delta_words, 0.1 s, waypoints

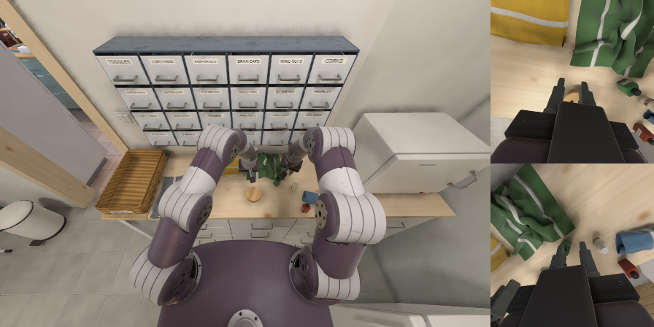R 220 705 506, 3 98 22, 92 5 -39, 28. L 15 719 502, 0 98 21, 100 0 0, 30. Base. Head 0 52. Camera 830, 0 78 62, 100 0 0

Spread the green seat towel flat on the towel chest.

R left 5 down 16 away 22 tipaway 1 ccw 2 tipright 3 L right 7 down 17 away 18 tipnear 1 B500500500 E498500
